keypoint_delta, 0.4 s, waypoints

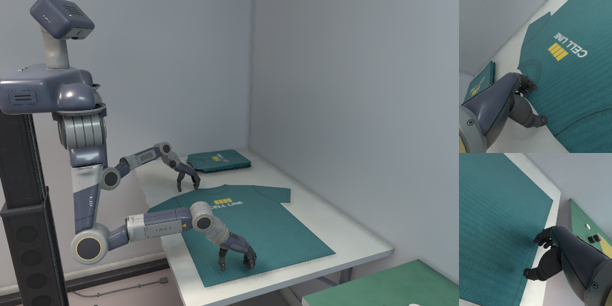R 27 683 878, 0 100 0, 93 0 36, 64, tips 15 7 125, 21 86 126, 4 87 125, -12 87 122, -28 89 109. L -194 683 1450, 0 100 0, -93 0 -36, 64, tips 15 -7 125, 21 -86 126, 4 -87 125, -12 -87 122, -28 -89 109. Base. Camera 1524, 0 32 95, 100 -1 0

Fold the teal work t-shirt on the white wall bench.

R503523500496501499504500502t500500500i500500500m500500500r500500500 L503525499496499496504500499t500500500i500500500m500500500r500501500
